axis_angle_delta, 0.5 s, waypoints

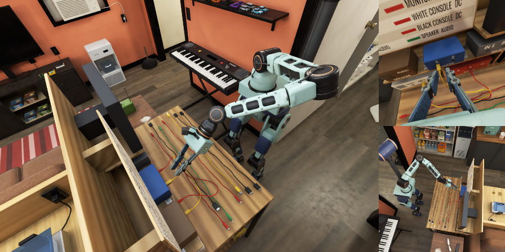R 683 112 212, 77 -4 -64, -5 -100 0, 23. Base. Camera 800 487 889, -32 -58 -74, -80 59 -11

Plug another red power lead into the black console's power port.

position: -7.0 -10.9 -2.6; rotation: 0.00 0.02 -1.00 27.2
